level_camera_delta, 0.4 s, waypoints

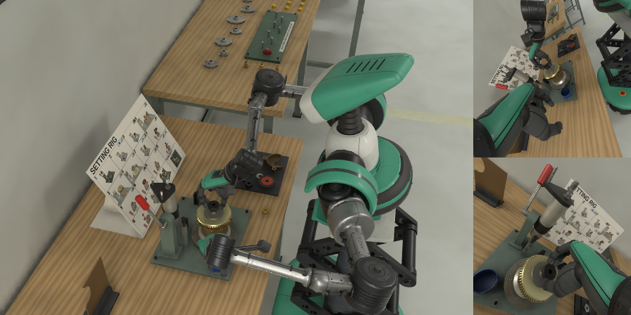R -62 1154 1059, 0 100 -1, -94 1 34, 32, tips 16 22 124, 24 69 126, 6 70 126, -10 43 56, -22 42 51. L -30 1090 788, 0 100 0, 17 0 -99, 22, tips 15 -21 124, 15 -72 125, 6 -43 74, -10 -40 66, -21 -39 60. Base. Camera 1321, 1 67 74, 100 -1 0

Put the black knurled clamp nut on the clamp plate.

R500502503500390500507t500496500i500503500m500503500r500500500l501500500 L500500501500500500499t500500500i500500500m500500500r500500500l500500500 B500500500
